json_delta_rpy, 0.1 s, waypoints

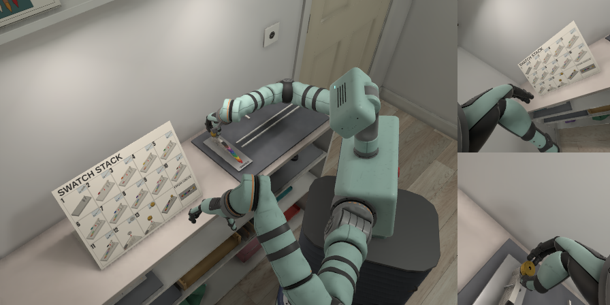R 602 -178 73, 0 0 -100, 80 -59 0, 27, tips 12 20 104, 21 59 106, 6 59 105. L 420 357 329, 0 0 -100, -100 0 0, 81, tips 13 10 103, 18 -89 104, 3 -90 105. Base. Camera 235 860 1184, 19 -64 -75, -96 -29 0

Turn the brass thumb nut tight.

{"right": {"position": {"x": -0.4, "y": 0.6, "z": 0.0}, "rotation": {"roll": 0.0, "pitch": 0.1, "yaw": 5.9}, "grip": 0.41, "thumb": {"thumb_x": 1.7, "thumb_y": -4.3, "thumb_z": 1.1}, "index": {"index_x": -1.0, "index_y": 2.4, "index_z": 0.0}, "middle": {"middle_x": 0.0, "middle_y": 2.3, "middle_z": 0.8}}, "left": {"position": {"x": -0.1, "y": -0.2, "z": 0.1}, "rotation": {"roll": 0.0, "pitch": -0.1, "yaw": 0.0}}}
